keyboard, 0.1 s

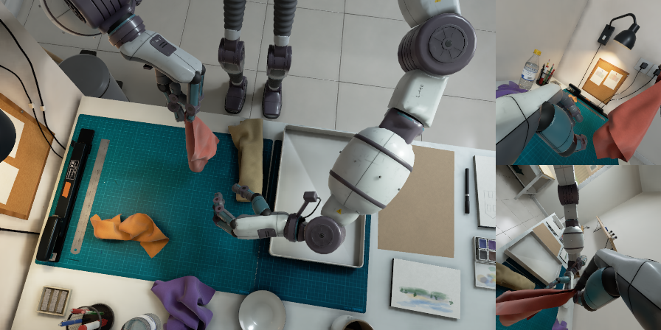R -120 665 309, 2 87 -50, 95 -17 -27, 0, tips 19 50 153, 25 68 155, 9 56 78. L -39 892 192, -52 47 71, 83 8 56, 28, tips 21 -34 153, 30 -82 155, 6 -82 154. Base. Camera 1038, 1 96 29, 100 -1 0

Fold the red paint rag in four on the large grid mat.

-
